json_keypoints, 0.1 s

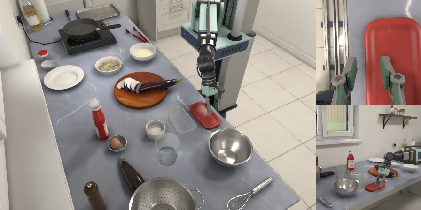R 336 513 43, 0 44 -90, 100 1 0, 36. Camera 953 1157 922, -31 -64 -71, -89 45 -2
{"arm": {"points": [336.6, 460.9, 151.0, 308.4, 513.0, 43.0, 364.1, 513.3, 43.0]}}

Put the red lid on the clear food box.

{"arm": {"points": [336.6, 461.0, 147.1, 308.4, 513.0, 39.0, 364.1, 513.3, 39.0]}}
